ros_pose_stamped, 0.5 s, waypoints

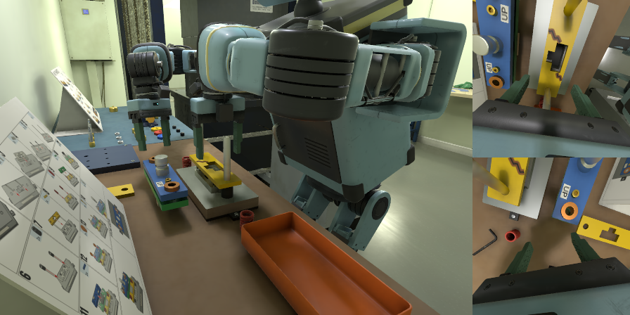R 454 -153 983, 0 22 -98, 86 49 11, 76. L 349 42 1009, 0 1 -100, -100 1 0, 83. Base. Camera 598 614 1226, -43 -83 -35, -89 45 1
right_pose: {position: {x: 0.4541, y: -0.1533, z: 0.9829}, orientation: {x: -0.494, y: -0.862, z: -0.096, w: 0.056}}
right_gripper: {position: 0.0758}
left_pose: {position: {x: 0.3486, y: 0.0416, z: 1.0087}, orientation: {x: -0.705, y: 0.709, z: 0.004, w: 0.005}}
left_gripper: {position: 0.0828}
base: {forward: 0.0000, left: 0.0000, turn_left: 0.000}

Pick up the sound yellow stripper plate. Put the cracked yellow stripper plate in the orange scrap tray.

right_pose: {position: {x: 0.5160, y: -0.1360, z: 0.9755}, orientation: {x: -0.337, y: -0.939, z: -0.067, w: 0.024}}
left_pose: {position: {x: 0.3480, y: -0.0010, z: 0.9952}, orientation: {x: -0.705, y: 0.709, z: 0.002, w: 0.004}}
